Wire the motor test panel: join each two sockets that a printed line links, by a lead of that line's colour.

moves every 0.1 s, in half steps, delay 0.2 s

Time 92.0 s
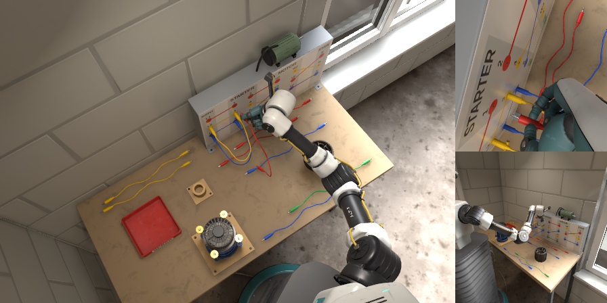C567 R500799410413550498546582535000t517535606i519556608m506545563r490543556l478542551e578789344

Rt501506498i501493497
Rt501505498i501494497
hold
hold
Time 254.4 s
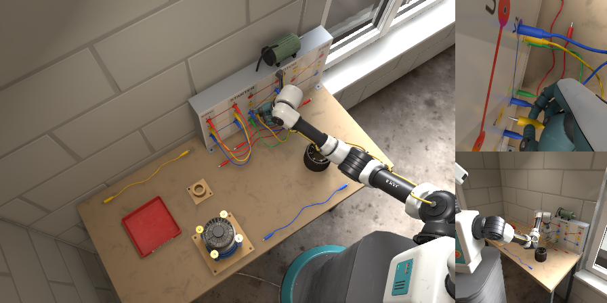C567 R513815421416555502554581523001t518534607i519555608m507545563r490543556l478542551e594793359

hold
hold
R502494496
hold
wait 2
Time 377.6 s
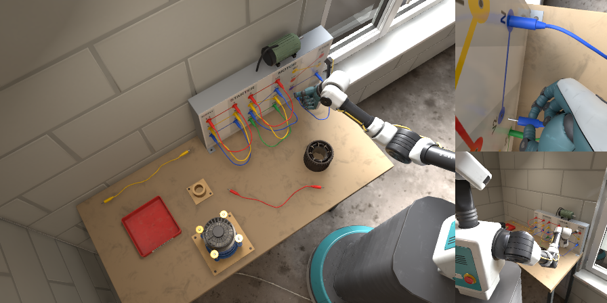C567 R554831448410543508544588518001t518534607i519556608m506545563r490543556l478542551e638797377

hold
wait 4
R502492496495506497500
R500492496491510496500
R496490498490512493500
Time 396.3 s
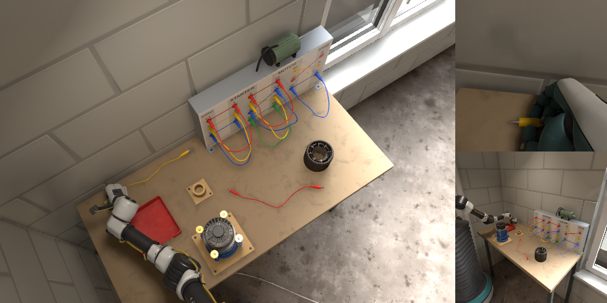C567 R366855351456589488474500596003t518533606i519559608m506543574r490541566l479539560e451799276

Rt501510496i502491495m500500497r500500497
Rt501511495i502490495m500500497r500500497l501500497
R502498496t500511495i501490495m500500497r500500497
R502490496m500500497r500500497l501501497
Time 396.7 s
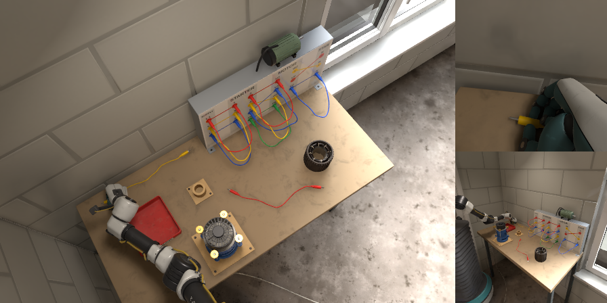C567 R367855351457589488474500596000t519534606i520556607m506543572r490540564l479539558e451799276

R502476496t500511495m500500497r500500497
R504450497500508500500t501510496i502491496m500500497r500500497l500500498
R505424498497516501500t500506497i501494497m500500497r500500497l500500498
R508400497496524500500t500505498i501495498m500500497l500500498
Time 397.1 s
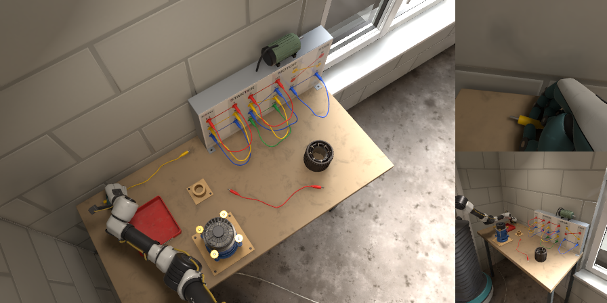C567 R367853351457589488474500597000t518535606i519556607m507543568r490540560l479540555e452800276

R508384497494532499500t500506497i501494497m500500497r500501498l500501498
R509378496492538498500t500508496i501493496m500501498
R509372496492542498500t500509495i501492495m500501498r499501499l500501499
R509370496492540498500t501510495i502491495m500501499r499501499l500501499
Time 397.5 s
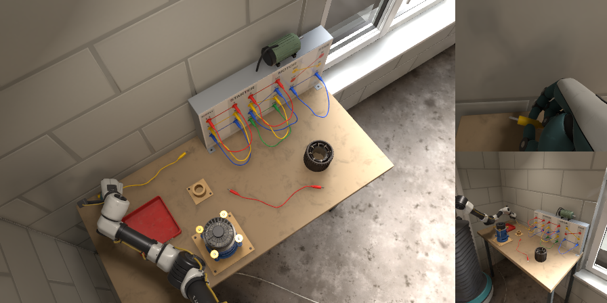C567 R368833351455589494493503600000t518535607i519556608m507543564r491541557l479540552e454800278

R509372496491536500500t501511494i502490494m500501499
R512374495489522504500t501512494i502489494r500501499
R514372494489508508500r500501499
R519372494487486513500
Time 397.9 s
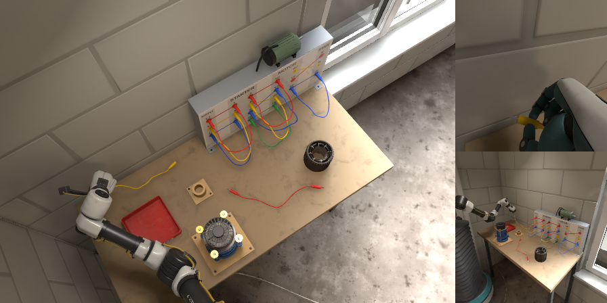C567 R370808351454589500519509598000t518535606i519556607m507545563r490542556l478542551e448795279

R521372493487470518500
R522374491485460521500
R521376488484456523500
R519374485486456524500
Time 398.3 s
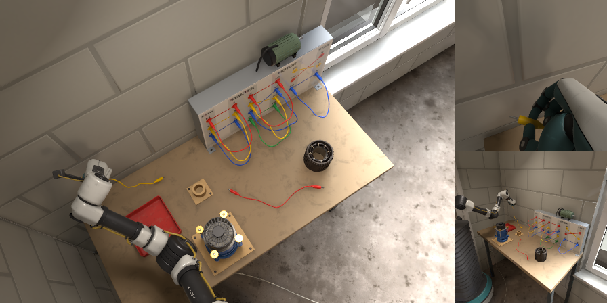C567 R373783350446583487507520598000t518535607i519556608m507545563r490543556l478542551e449786288

R518376478488458523500
R516380463491464522500
R515386447495472522500
R514394433500478522500
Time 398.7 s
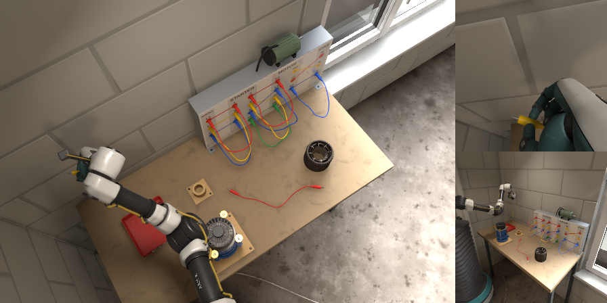C567 R376758346441572463475527593000t518535607i519556608m507545563r490543556l478542551e458773301

R512400423503484521500
R512402419504486520500
R511404416504486520500
R512410414504484518500
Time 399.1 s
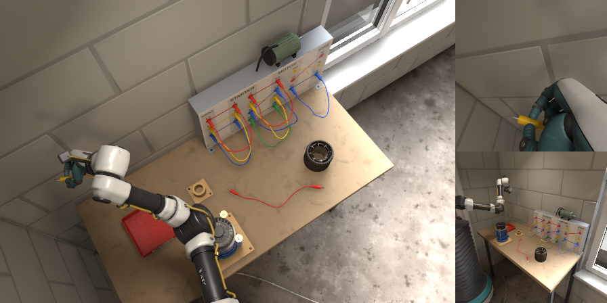C567 R379737332437563455458522588000t518535607i519556608m507545563r490543556l478542551e464766306

R516420410503484517500t500511494r500501500
R520432403500482513500t500512493
R525444396499478511500t500511494
R528454391500476509500t500512493
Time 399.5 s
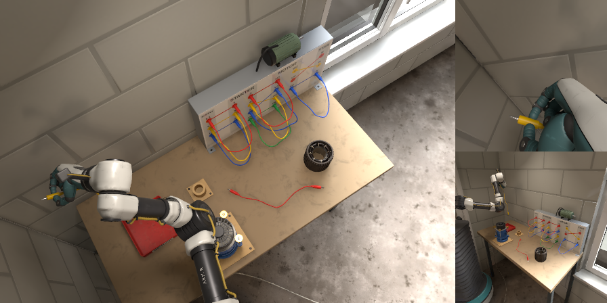C567 R382720314435556449447514584000t518535607i519556608m507545563r490543556l478542551e465762308

R529458389500476509500
R531460386499476506500
R531460386499476506500
R525464396499478506500
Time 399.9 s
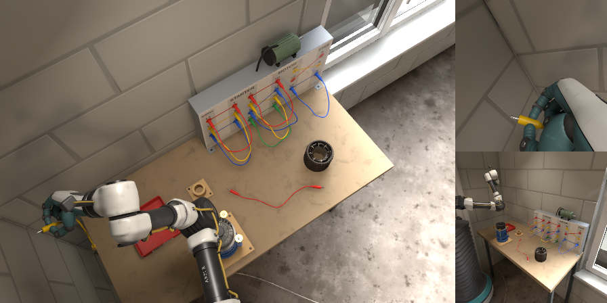C567 R388711292440552439434510574000t518535606i519556608m507545563r490543556l478542551e467758309

R521470410500480504500
R514478433498486504500
R509482455499490502500t501508496i502492496
R505488478t500505497i501494497
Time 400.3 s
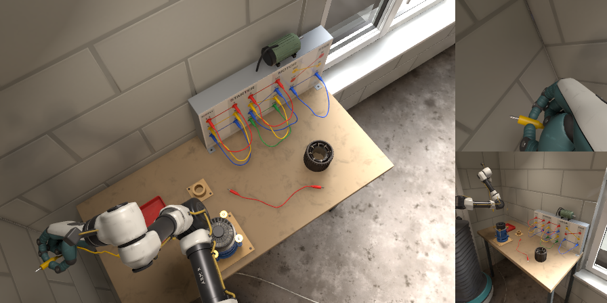C567 R394705272447550431423507564000t518535606i519556608m507545563r490543556l478542551e461756308

hold
hold
hold
hold
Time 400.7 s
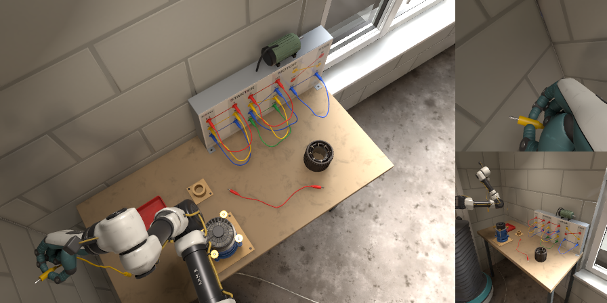C567 R395704268449550430422507562001t518535607i519556608m507545563r490543556l478542551e457755307

hold
hold
hold
hold
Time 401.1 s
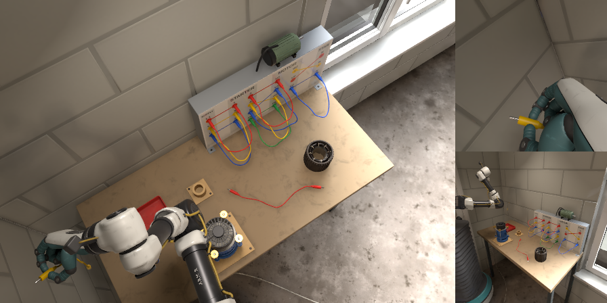C567 R395704268449550430422507562001t518535606i519556608m507545563r490543556l478542551e457755307

hold
hold
hold
hold
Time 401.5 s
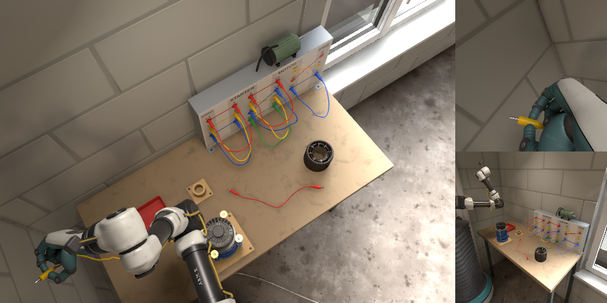C567 R395704268449550430422507562001t518535606i519556608m507545563r490543556l478542551e457755307

hold
hold
hold
hold
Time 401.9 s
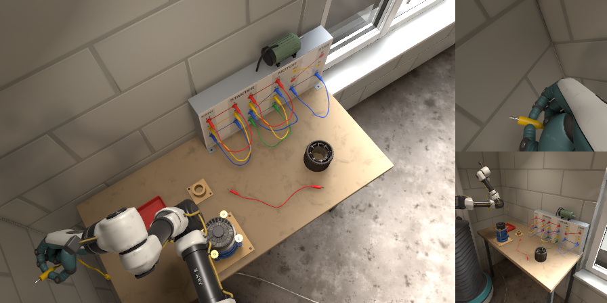C567 R395704268449550430422507562001t518535606i519556608m507545563r490543556l478542551e457755307

hold
hold
hold
hold
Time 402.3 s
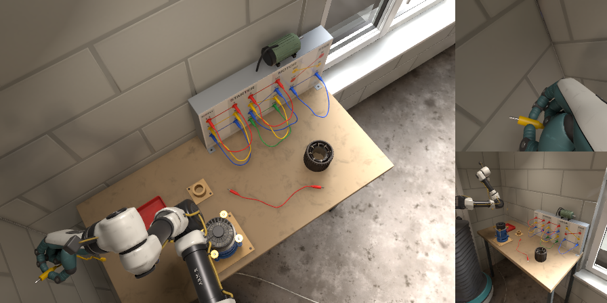C567 R395704268449550430422507562001t518535606i519556608m507545563r490543556l478542551e457755307

hold
hold
hold
hold
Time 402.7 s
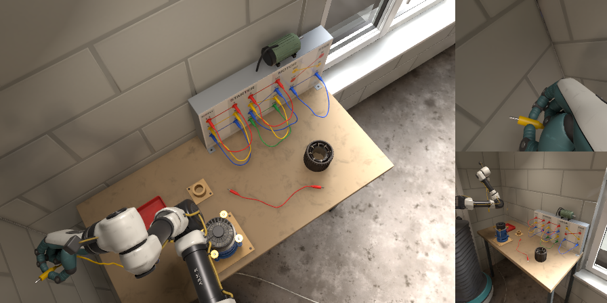C567 R395704268449550430422507562001t518535606i519556608m507545563r490543556l478542551e457755307

B498497499
B493493498
B488487497
B484482496
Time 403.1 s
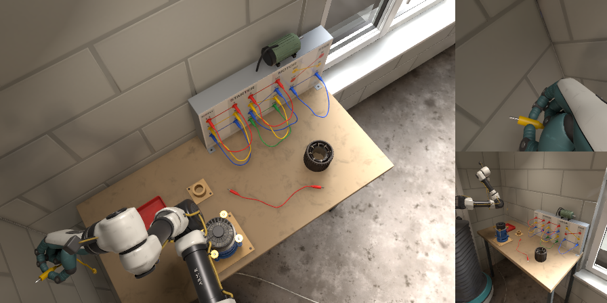C567 R395704269449550430422507562001t518535606i519556608m507545563r490543556l478542551e458755307

B480477495
B476474495
B473471494
B472469493
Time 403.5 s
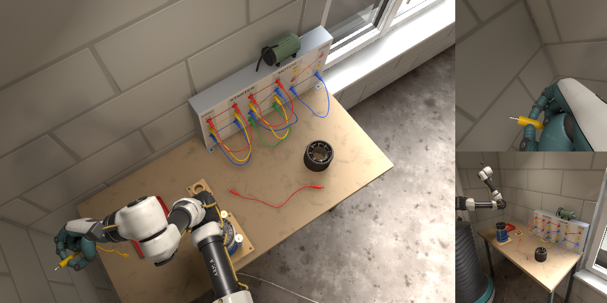C567 R406704276448550430422507563001t518535606i519556608m507545563r490543556l478542551e470755313

B472469493
B472469493
B473470493
B474472493
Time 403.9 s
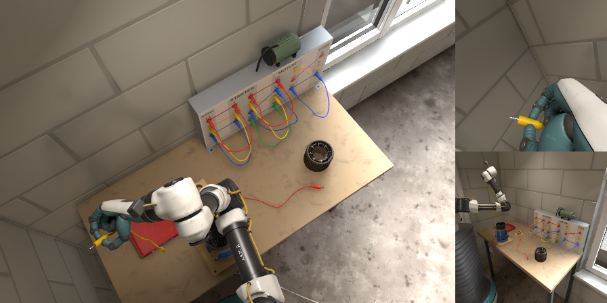C567 R423704286447549431424507564001t518535606i519556608m507545563r490543556l478542551e485755321

B478476495
B481479496
B485483496
B490488497
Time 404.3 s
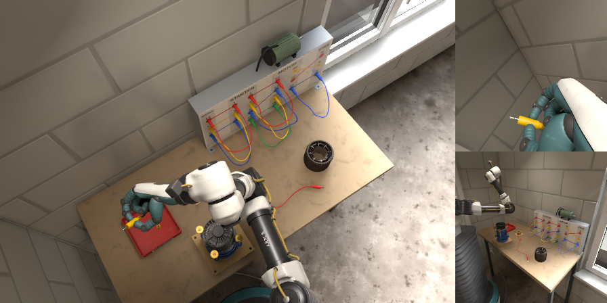C567 R439704295445549432425507566001t518535606i519556608m507545563r490543556l478542551e501755329

B495494499
B497497499
B496496499
B492490498
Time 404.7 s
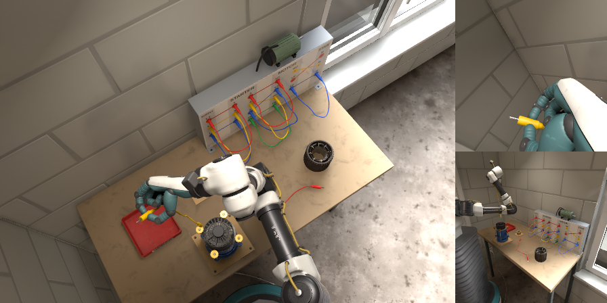C567 R445704299445549433425507566001t518535606i519556608m507545563r490543556l478542551e508755333

B487484497
B483479495
B480475495
B477471494
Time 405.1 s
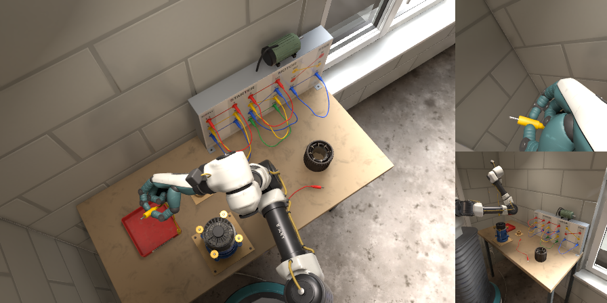C567 R449704301445550433426507567001t518535606i519556608m507545563r490543556l478542551e515755336

B475469494
B474468493
B474468493
B475469493
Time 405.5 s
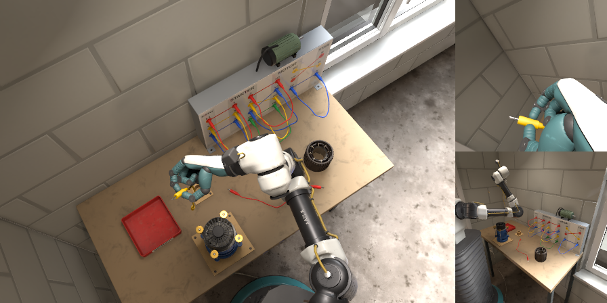C567 R465704312443550434427507568001t518535606i519556608m507545563r490543556l478542551e530755344

B476470493
B478472494
B480475495
B484480496
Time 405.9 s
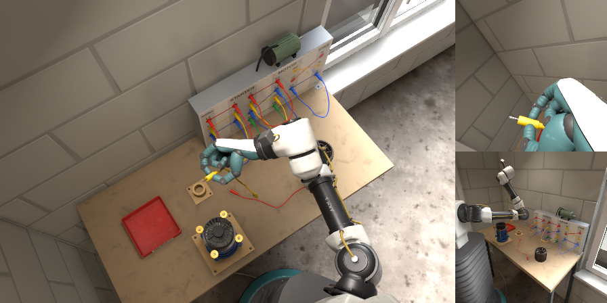C567 R482704322442549435428507570001t518535606i519556608m507545563r490543556l478542551e547755352

B487485497
B492490498
B496495499
B498497499
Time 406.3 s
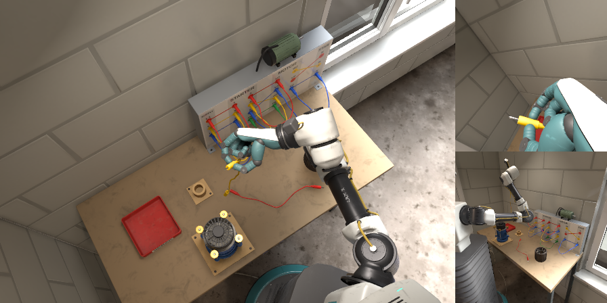C567 R493704327441549436429507570001t518535606i519556608m507545563r490543556l478542551e557755358

B496494499
B492488498
B487482496
B483477495
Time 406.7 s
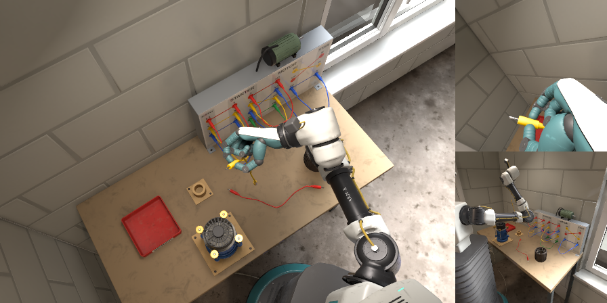C567 R494704328441550436429507570001t518535606i519556608m507545563r490543556l478542551e561755359

B480473495
B479470494
B478468494
B477467493
